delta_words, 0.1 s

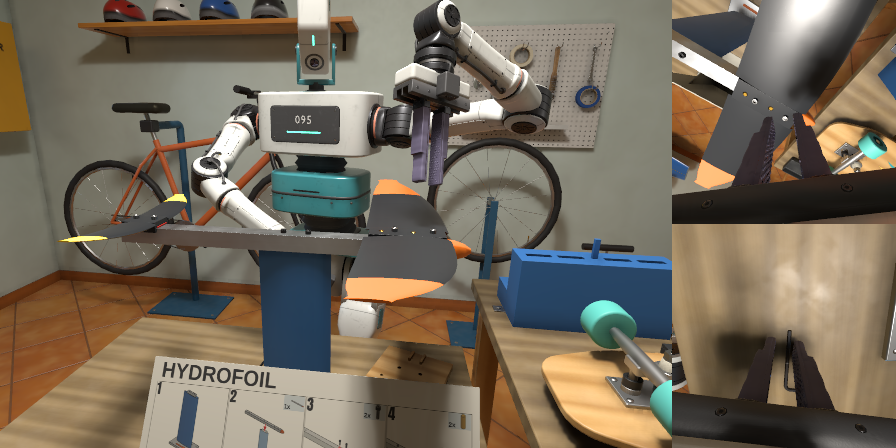R -93 557 847, 0 100 0, -34 0 -94, 22. L 150 106 664, -7 94 -34, 86 23 46, 24. Base. Camera 588, 0 27 96, 100 -1 0

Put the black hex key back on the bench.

R left 8 up 27 away 15 ccw 1 open 40 L right 0 B500500500
